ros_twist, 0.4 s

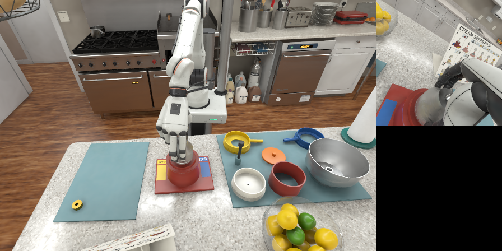R 612 -23 1091, 2 1 -100, 100 -9 1, 81, tips 21 14 177, 34 116 178, 9 117 178, -15 61 80, -31 59 72. Base. Camera 1152 64 1653, -76 -9 -64, -9 100 -3

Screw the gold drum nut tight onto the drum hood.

twist: {linear: {x: 0.002, y: 0.000, z: 0.071}, angular: {x: 0.00, y: 0.00, z: 0.00}}
gripper: {position: 0.105}
thumb: {thumb_x: -0.001, thumb_y: -0.027, thumb_z: 0.000}
index: {index_x: 0.000, index_y: 0.034, index_z: 0.000}
middle: {middle_x: 0.000, middle_y: 0.032, middle_z: 0.000}
ring: {ring_x: 0.000, ring_y: -0.007, ring_z: 0.026}
little: {little_x: 0.000, little_y: -0.008, little_z: 0.014}
cmd_vel: {linear: {x: 0.000, y: 0.000}, angular: {z: 0.000}}
